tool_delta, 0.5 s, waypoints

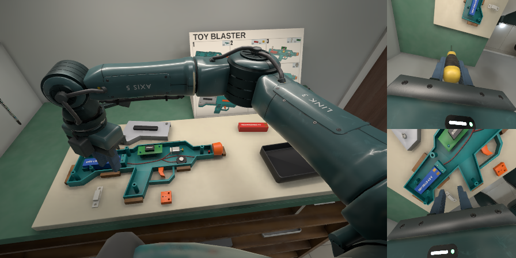R -200 361 267, 0 100 -1, 92 0 -39, 30. L -443 158 353, 0 100 1, 12 0 -99, 29. Base. Head -19 43. Camera 458, 0 68 73, 100 0 0

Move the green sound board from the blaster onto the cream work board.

R596530501500500606500 L500500500500500500472 B500500500
